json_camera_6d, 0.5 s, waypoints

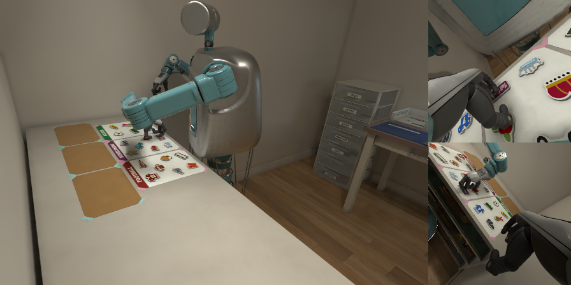R -315 -273 1518, -7 91 41, -63 28 -73, 28, tips 16 17 106, 16 77 108, 6 43 74. L -294 -21 1284, -7 91 41, -79 20 -58, 19, tips 17 -23 107, 17 -71 107, 7 -43 74. Base. Camera 535, 7 -91 -41
{"right": {"position": [-0.315, -0.273, 1.518], "rotation": [0.777, 0.309, -0.549, -0.626, 0.279, -0.728], "gripper": 0.028, "thumb": [0.016, 0.017, 0.106], "index": [0.016, 0.077, 0.108], "middle": [0.006, 0.043, 0.074]}, "left": {"position": [-0.294, -0.021, 1.284], "rotation": [0.612, 0.367, -0.701, -0.788, 0.205, -0.581], "gripper": 0.019, "thumb": [0.017, -0.023, 0.107], "index": [0.017, -0.071, 0.107], "middle": [0.007, -0.043, 0.074]}, "base": [0.000, 0.000, 0.000]}

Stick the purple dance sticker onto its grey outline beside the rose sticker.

{"right": {"position": [-0.315, -0.273, 1.519], "rotation": [0.777, 0.308, -0.549, -0.626, 0.279, -0.728], "gripper": 0.028, "thumb": [0.016, 0.017, 0.106], "index": [0.016, 0.077, 0.108], "middle": [0.006, 0.043, 0.074]}, "left": {"position": [-0.288, -0.020, 1.277], "rotation": [0.611, 0.366, -0.702, -0.789, 0.205, -0.580], "gripper": 0.019, "thumb": [0.017, -0.022, 0.106], "index": [0.017, -0.071, 0.107], "middle": [0.007, -0.043, 0.074]}, "base": [0.000, 0.000, 0.000]}
